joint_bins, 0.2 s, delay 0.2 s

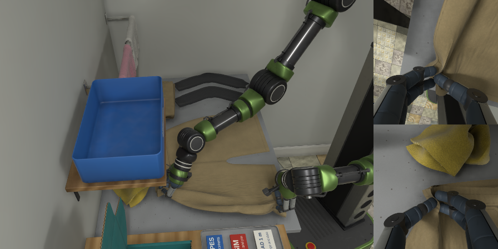R joints -11 35 50 21 -48 100, 767 -107 36, 40 -28 -87, -35 -93 14, 0, tips 0 -6 142, 12 7 144, -12 10 145. L joints -4 -4 108 41 -103 97, 426 126 46, 0 0 -100, -12 -99 0, 0, tips 0 6 141, 12 -7 144, -12 -7 144. Torso joints 597. Base. Camera 930 569 1001, -26 -68 -68, -92 39 -3

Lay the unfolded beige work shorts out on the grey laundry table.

131 121 143 134 126 125 0 128 129 127 128 127 127 128 127 128 122 129 138 129 123 138 0 128 128 128 128 128 128 128 128 128 128 128 128 128
